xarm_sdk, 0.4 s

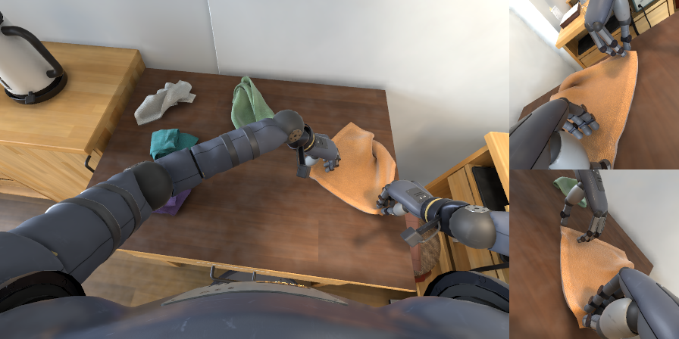R 334 -336 837, 5 1 -100, 95 31 5, 1, tips 15 37 126, 20 53 126, 2 52 126, -12 47 122, -27 49 109. L 452 -181 827, 1 -2 -100, -13 99 -2, 44, tips 15 -17 124, 21 -76 125, 4 -76 126, -13 -77 121, -27 -79 109. Base. Head 0 62. Camera 115 0 1456, 47 0 -88, 0 -100 0
right.set_servo_cartesian([333.9, -336.4, 836.9, 177.1, 0.1, 108.1])
right.set_gripper_position(8)
right.move_thumb(15.1, 36.8, 125.6)
right.move_index(20.2, 53.0, 126.2)
right.move_middle(2.0, 52.3, 126.1)
right.move_ring(-12.4, 46.6, 121.9)
right.move_little(-27.1, 49.0, 109.3)
left.set_servo_cartesian([451.9, -180.8, 827.0, -178.8, 0.2, -172.8])
left.set_gripper_position(387)
left.move_thumb(15.1, -17.3, 124.3)
left.move_index(21.0, -75.8, 125.0)
left.move_middle(4.2, -76.1, 125.6)
left.move_ring(-13.0, -77.3, 121.4)
left.move_little(-27.3, -79.0, 108.9)
base.move(0.0, 0.0, 0.0)
head.move(0.0, 62.0)

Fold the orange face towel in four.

right.set_servo_cartesian([333.9, -336.3, 836.9, 177.1, 0.1, 108.1])
right.set_gripper_position(0)
right.move_thumb(19.2, 76.3, 105.8)
right.move_index(19.3, 31.2, 115.9)
right.move_middle(4.5, 40.8, 120.1)
right.move_little(-27.5, 49.8, 109.3)
left.set_servo_cartesian([451.0, -181.2, 822.0, -178.8, 0.2, -172.8])
left.set_gripper_position(389)
left.move_thumb(15.4, -17.4, 124.3)
left.move_index(20.9, -75.9, 124.9)
left.move_middle(4.2, -75.9, 125.7)
left.move_little(-27.2, -79.1, 108.8)
